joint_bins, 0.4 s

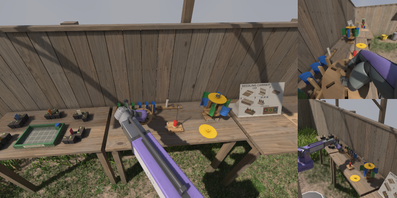R joints -24 86 103 -52 -80 142, 707 107 193, 63 -8 -77, -13 -99 -1, 8, tips 15 26 122, 16 66 123, 7 32 69, -8 29 64, -17 31 56. Torso joints 704. Base. Camera 41 159 875, 77 -12 -63, -15 -99 0

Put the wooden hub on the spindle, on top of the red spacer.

152 147 115 129 120 110 0 128 128 128 128 128 128 128 128 128 128 128 128 128 128 128 128 128 128 128
